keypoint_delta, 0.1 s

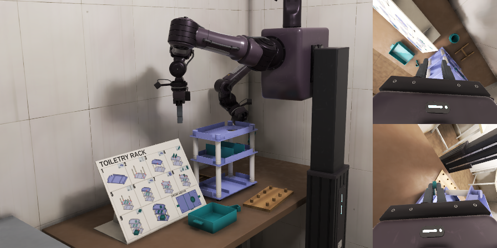R 302 461 1996, 50 67 -54, 6 -65 -75, 9. L -35 336 1724, 1 100 0, 1 0 100, 34. Base. Camera 685, -1 20 98, 100 3 0

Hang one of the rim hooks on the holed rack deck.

R490480494513484492501500502 L500500500 B500500500
